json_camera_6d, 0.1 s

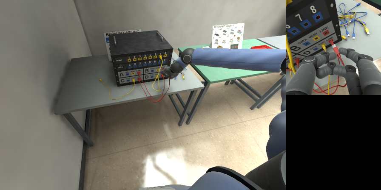R 199 -167 1023, -6 3 100, 93 37 5, 0, tips 0 -1 170, 15 25 177, -15 -24 120. Base. Head -14 46. Camera 1574, 0 -69 -73
{"arm": {"position": [0.199, -0.167, 1.023], "rotation": [0.364, -0.930, 0.051, 0.929, 0.366, 0.048], "gripper": 0.000, "thumb": [0.000, -0.001, 0.170], "index": [0.015, 0.025, 0.177], "middle": [-0.015, -0.024, 0.120]}, "base": [0.000, 0.000, 0.000], "head": [-0.239, 0.806]}

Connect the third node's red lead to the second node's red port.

{"arm": {"position": [0.192, -0.181, 1.046], "rotation": [0.366, -0.929, 0.050, 0.928, 0.368, 0.050], "gripper": 0.000, "thumb": [0.000, 0.016, 0.159], "index": [0.015, 0.001, 0.167], "middle": [-0.015, -0.025, 0.119]}, "base": [0.000, 0.000, 0.000], "head": [-0.238, 0.806]}
